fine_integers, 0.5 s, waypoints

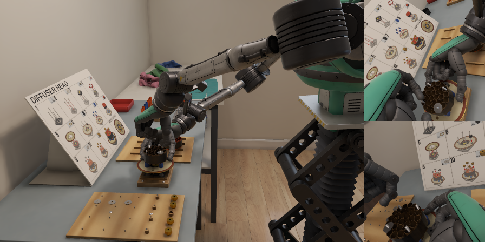R 527 96 879, 1 86 -51, 100 -1 1, 44, tips 17 7 125, 16 88 126, 6 44 72, -10 41 64, -21 39 58. L 514 146 941, 0 1 -100, -73 68 0, 12, tips 17 -28 106, 17 -67 107, 6 -43 74, -10 -41 66, -21 -39 59. Base. Camera 372 929 1296, 9 -94 -34, -100 -8 -2
52740,9582,87880,-15933,-15915,-9228,4390,1708,669,12490,1552,8761,12572,620,4357,7212,-956,4086,6377,-2119,3931,5833,51395,14597,94138,-12536,28726,69,1187,1715,-2797,10618,1732,-6656,10737,628,-4310,7370,-1015,-4054,6597,-2143,-3938,5939,0,0,0

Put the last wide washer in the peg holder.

52767,9602,87810,-15947,-15932,-9220,4386,1502,655,12482,1519,8738,12571,622,4358,7223,-963,4096,6306,-2080,3934,5799,50989,13927,92860,-11899,29074,31,1171,1722,-2822,10621,1691,-6626,10717,627,-4319,7389,-1021,-4053,6609,-2116,-3940,5942,4,-11,-1
